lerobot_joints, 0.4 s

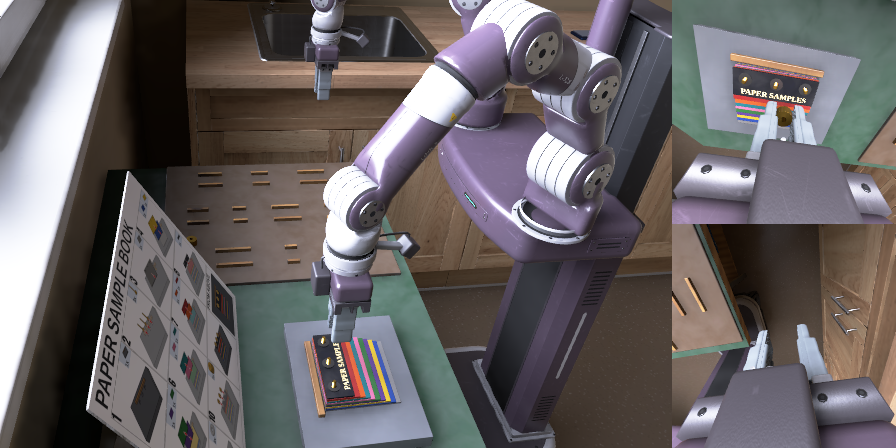R joints 39 15 21 103 0 40 -39, 345 -417 942, 0 1 -100, 0 -100 -1, 32. L joints 21 20 30 86 1 43 -21, 446 332 916, 0 -1 -100, 0 -100 1, 19. Torso joints 668. Base. Camera 623 941 1555, -20 -79 -59, -98 19 8
{"right_j1.pos": 39.1, "right_j2.pos": 15.3, "right_j3.pos": 21.4, "right_j4.pos": 103.3, "right_j5.pos": 0.4, "right_j6.pos": 40.3, "right_j7.pos": -39.2, "right_grip.pos": 34, "left_j1.pos": 20.7, "left_j2.pos": 20.2, "left_j3.pos": 30.5, "left_j4.pos": 86.2, "left_j5.pos": 0.8, "left_j6.pos": 43.1, "left_j7.pos": -21.2, "left_grip.pos": 20, "t1.pos": 667.8, "forward.pos": 0.0, "left.pos": 0.0, "turn_left.pos": 0.0}

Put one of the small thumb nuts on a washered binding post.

{"right_j1.pos": 39.1, "right_j2.pos": 15.3, "right_j3.pos": 21.4, "right_j4.pos": 103.3, "right_j5.pos": 0.3, "right_j6.pos": 40.3, "right_j7.pos": -39.2, "right_grip.pos": 34, "left_j1.pos": 21.3, "left_j2.pos": 23.4, "left_j3.pos": 29.4, "left_j4.pos": 82.8, "left_j5.pos": 0.5, "left_j6.pos": 44.0, "left_j7.pos": -21.7, "left_grip.pos": 0, "t1.pos": 667.8, "forward.pos": 0.2, "left.pos": 0.0, "turn_left.pos": 0.0}
